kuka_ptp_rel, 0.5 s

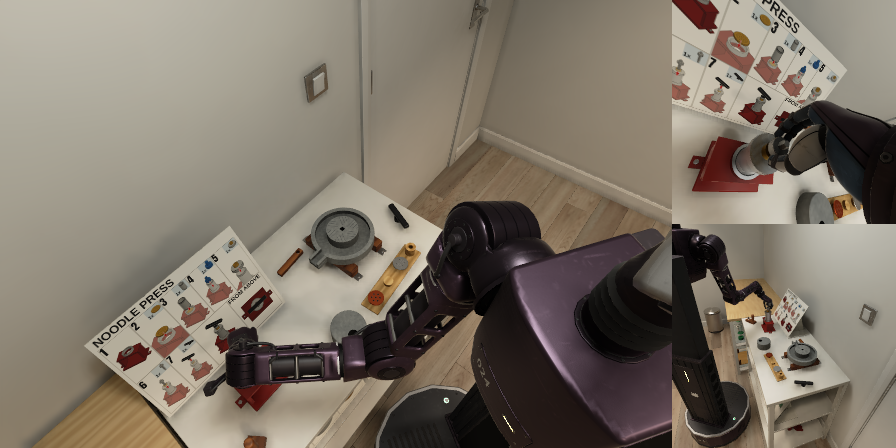R joints 20 -4 13 76 -42 -81 70, 493 -292 195, 1 1 -100, 17 -99 0, 23, tips 12 20 105, 21 55 105, 6 56 105, -8 34 49, -18 34 44. Torso joints 928. Base. Camera 315 74 1097, -11 -59 -80, -96 27 -7

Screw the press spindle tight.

PTP_REL {A1 -11.87, A2 16.95, A3 -10.67, A4 12.63, A5 36.52, A6 15.52, A7 -37.63}
GRIP(33.5)
SET_thumb({thumb_x -0.2, thumb_y -3.1, thumb_z 0.1})
SET_index({index_x -0.2, index_y 6.0, index_z 0.2})
SET_middle({middle_x -0.3, middle_y 5.1, middle_z 0.3})
SET_ring({ring_x 0.1, ring_y -0.6, ring_z 4.1})
SET_little({little_x 0.2, little_y -0.6, little_z 4.1})
